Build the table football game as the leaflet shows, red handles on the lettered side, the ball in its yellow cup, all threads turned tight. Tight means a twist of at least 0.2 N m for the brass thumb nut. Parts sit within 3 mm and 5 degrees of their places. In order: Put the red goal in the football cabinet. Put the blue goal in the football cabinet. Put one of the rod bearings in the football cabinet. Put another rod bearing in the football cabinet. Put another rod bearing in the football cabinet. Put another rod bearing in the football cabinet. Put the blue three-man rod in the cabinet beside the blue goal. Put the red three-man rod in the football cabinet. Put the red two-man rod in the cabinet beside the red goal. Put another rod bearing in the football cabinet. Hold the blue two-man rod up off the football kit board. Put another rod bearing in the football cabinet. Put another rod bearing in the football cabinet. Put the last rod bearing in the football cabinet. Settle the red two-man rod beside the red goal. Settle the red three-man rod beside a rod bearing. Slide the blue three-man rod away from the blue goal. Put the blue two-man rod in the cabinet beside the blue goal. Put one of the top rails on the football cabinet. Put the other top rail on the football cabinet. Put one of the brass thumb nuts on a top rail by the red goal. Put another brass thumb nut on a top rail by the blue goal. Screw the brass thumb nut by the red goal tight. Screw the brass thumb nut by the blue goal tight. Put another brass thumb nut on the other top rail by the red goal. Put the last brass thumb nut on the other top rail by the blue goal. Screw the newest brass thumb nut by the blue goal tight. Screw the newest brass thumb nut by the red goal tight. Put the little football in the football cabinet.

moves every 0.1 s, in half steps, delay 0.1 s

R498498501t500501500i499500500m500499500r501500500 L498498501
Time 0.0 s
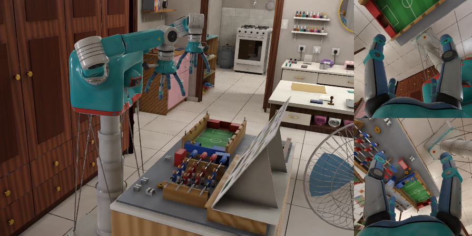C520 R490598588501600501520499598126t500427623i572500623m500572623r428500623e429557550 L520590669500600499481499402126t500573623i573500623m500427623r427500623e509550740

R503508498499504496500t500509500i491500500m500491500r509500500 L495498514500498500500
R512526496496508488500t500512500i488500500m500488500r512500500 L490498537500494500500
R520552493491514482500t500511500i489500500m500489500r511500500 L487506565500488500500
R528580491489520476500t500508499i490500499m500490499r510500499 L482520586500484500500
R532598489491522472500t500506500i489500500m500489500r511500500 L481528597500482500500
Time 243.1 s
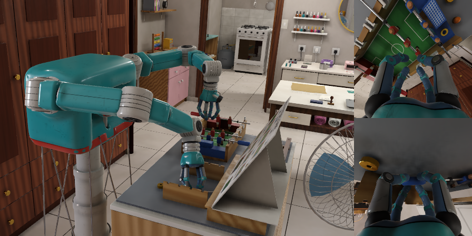C520 R517664521509585449580463453021t500481621i520500623m500516623r485500622e470585501 L537635627500600500463500407028t500520623i520500624m500480624r480500623e513581695

R498480501503502490500t500520489i467500477m500468477r529500479
R498490501t500518490i468500479m500470479r527500480
Rt500517491i470500480m500471480r526500482
Rt500519489i467500477m500468477r529500479
R501496502t500523486i463500471m500464471r533500473
R510496510502500499500
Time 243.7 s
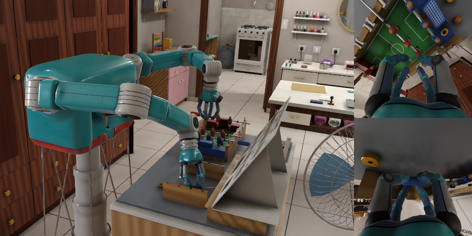C520 R517661521513585450578460452021t500481621i520500623m500516623r485500622e469582499 L537635627500600500463500407028t500520623i520500624m500480624r480500623e513580695

R521496522503498500500
R534496535506498501500
R544494545508498501500
R548494547510496500500
R544494542507496500500
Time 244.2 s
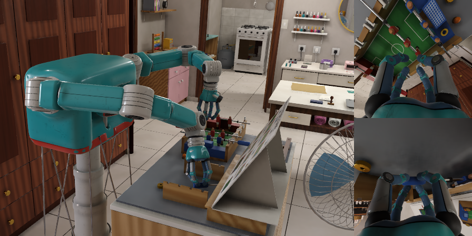C520 R525661528513588453579463451021t500481621i520500623m500516623r485500622e471585506 L537635627500600500463500407028t500520623i520500624m500480624r480500623e513580695

R534494532504498499500
R521496522504498499500
R508496511
hold
R500496500
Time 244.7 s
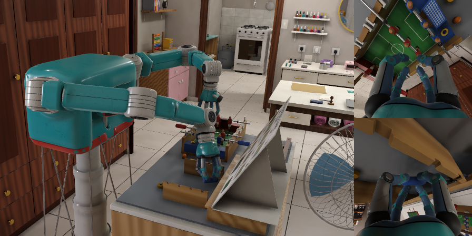C520 R533661536513590458580466451021t500481621i520500623m500516623r485500622e472588515 L537635627500600500463500407028t500520623i520500624m500480624r480500623e513580695

hold
hold
R499502498514500502500
R499504496528500504500
R500504493532502506500
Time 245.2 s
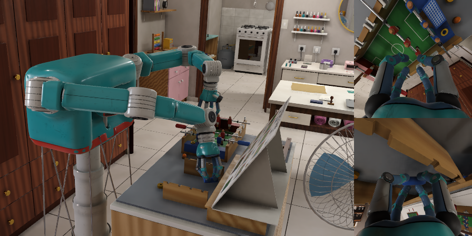C520 R533661536513592462581468450021t500481621i520500623m500516623r485500622e472588513 L537635627500600500463500407028t500520623i520500624m500480624r480500623e513580695

R498504494529502506500
R488502497518500504500
R475498496
R468496497
R465496496
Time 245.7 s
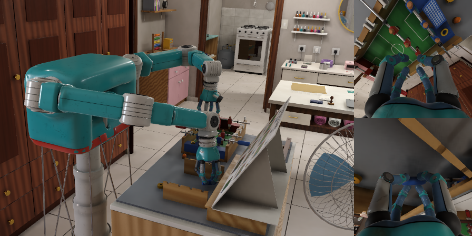C520 R530663535508598481581483445021t500481621i520500623m500516623r485500622e470590503 L537635627500600500463500407028t500520623i520500624m500480624r480500623e513581695

R459498498
R454498499
R447496500
R442496499
R440496497
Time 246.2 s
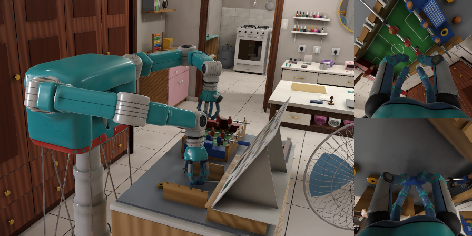C520 R519663534508598481581482445021t500481621i520500623m500516623r485500622e467586495 L537635627500600500463500407028t500520623i520500624m500480624r480500623e513581695

R440498497501500502500
R442498499
R440498500
R439496499
R439496499
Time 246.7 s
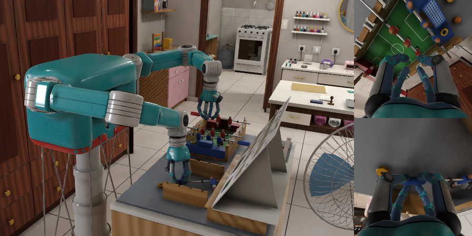C520 R503663533508598481582482445021t500481621i520500623m500516623r485500622e463583486 L537635627500600500463500407028t500520623i520500624m500480624r480500623e513581695

R439498499t500520488i465500475m500467475r530500477
R440498497t500515492i471500482m500473482r524500484
R440498497t500518491i468500479m500470479r527500481
R442498499t500520488i465500475m500467475r530500477
R449496499t500523486i462500471m500464471r533500473
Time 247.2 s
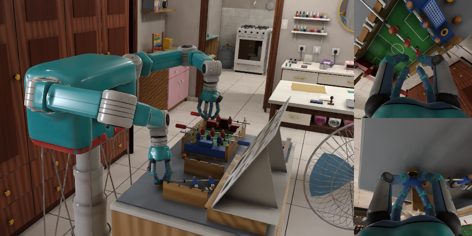C520 R487663533508598481581482445021t500481621i520500623m500516623r485500622e460582480 L537635627500600500463500407028t500520623i520500624m500480624r480500623e513581695

R460496500
R480494503488500497500
R496492505474500495500
R502490509467500492500
R500488507470500493500
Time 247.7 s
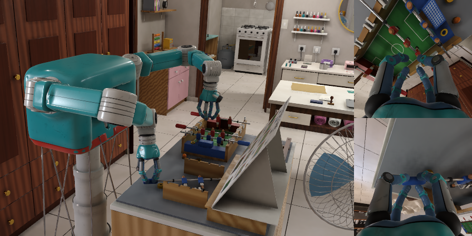C520 R480662532511594469581474448021t500481621i520500623m500516623r485500622e463580486 L537635627500600500463500407028t500520623i520500624m500480624r480500623e513580695

R498492504482500496500
hold
hold
hold
R481490512499508498500 L496488481t500501500i502500500m500499500r498500500
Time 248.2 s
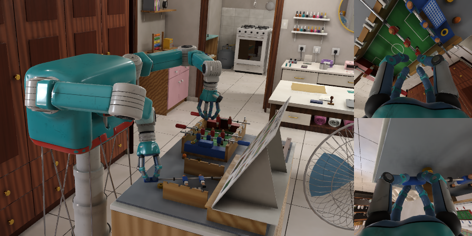C520 R480661533513590458580466451021t500481621i520500623m500516623r485500622e465580491 L537635627500600500463500407028t500520623i520500624m500480624r480500623e513580695

R467484522496518498500 L490480457
R458476524492524499500 L487482430e533502445
R458468517492526499500 L486490408e541502422
R463460500494528499500e500476507 L485494396
R469456478496528501500 L482494393499500498500
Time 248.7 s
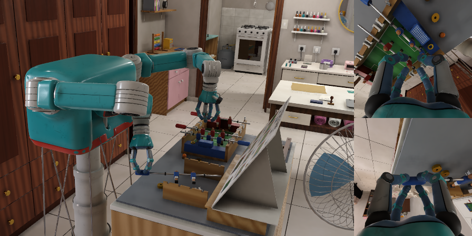C520 R471656537506588452570462439021t500481621i520500623m500516623r485500622e468579496 L535632610499600500462500407030t500521623i522500624m500479624r478500623e520581684

R474466459496528501500 L482494393
R477482442497528500500 L482496396
R479490433497528500500 L485494396
R482494433497528500500 L483496395
R486496445497522500500 L482496396
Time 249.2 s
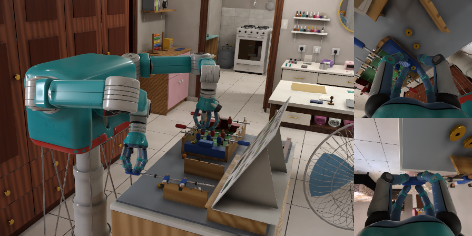C520 R464650523492586450551460424021t500481621i520500623m500516623r485500622e462574486 L531631581500600500463500407030t500521623i522500624m500479624r478500623e527582657

R490498460499516498500 L483496398
R493498478 L483498398
L482498396499498498500
R498496501498500501500 L483498395
L485500396
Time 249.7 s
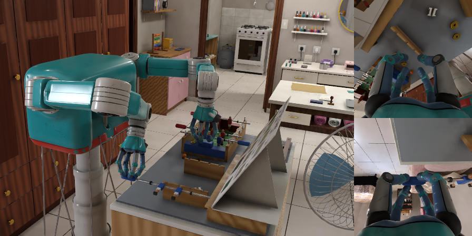C520 R463650516487586450544460419021t500481621i520500623m500516623r485500622e457573478 L526631553500600500463500407030t500521623i522500624m500479624r478500623e524583628

L483504398499498498500
L484510402499494498500
L487526422499482498500
L490542450499472498500
L495552476497466500500
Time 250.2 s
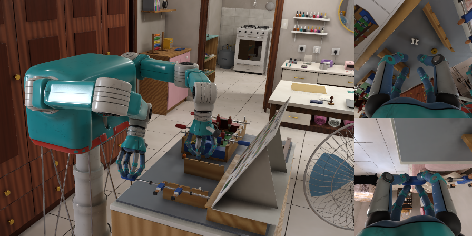C520 R463650516487586450544460420021t500481621i520500623m500516623r485500622e457573478 L522636529500600500472500404030t500521623i522500624m500479624r478500623e510584601

L498554491497464500500
L499554498499464498500
L498554501500462500500
L498554501500462500500
L498554501499464498500
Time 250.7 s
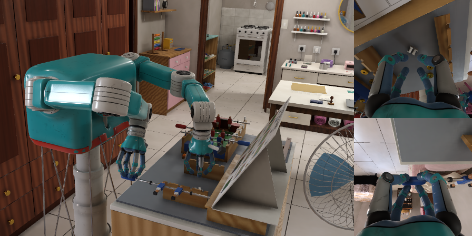C520 R463650516487586450544460420021t500481621i520500623m500516623r485500622e457573478 L522652526499600500506500400030t500521623i522500624m500479624r478500623e506592597

L498546501499470498500
L498536501500476500500
L498520501500486500500
hold
hold
